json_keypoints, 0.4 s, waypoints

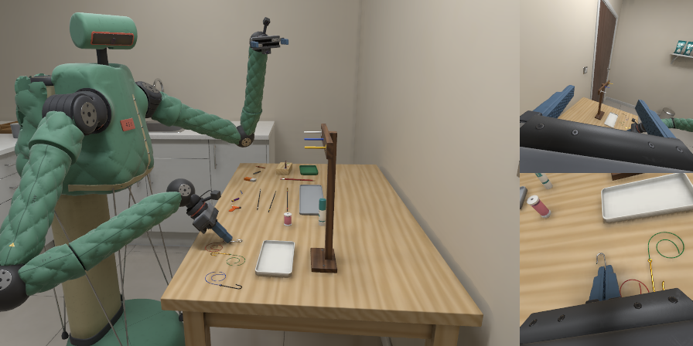R 582 -253 18, 66 11 -74, 17 -99 0, 1. L 650 228 624, 41 -91 -7, -91 -41 -8, 110. Camera 904 -1327 562, -19 94 -28, 98 19 -2
{"right": {"points": [502.7, -266.4, 106.9, 580.2, -242.9, 17.7, 583.7, -263.7, 17.7]}, "left": {"points": [601.0, 336.7, 633.1, 591.2, 201.3, 619.2, 709.5, 254.1, 629.8]}}

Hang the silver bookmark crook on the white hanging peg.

{"right": {"points": [505.0, -267.6, 166.4, 583.8, -243.0, 78.8, 587.4, -262.7, 78.7]}, "left": {"points": [601.0, 336.5, 633.3, 591.2, 201.1, 619.3, 709.5, 253.8, 630.1]}}
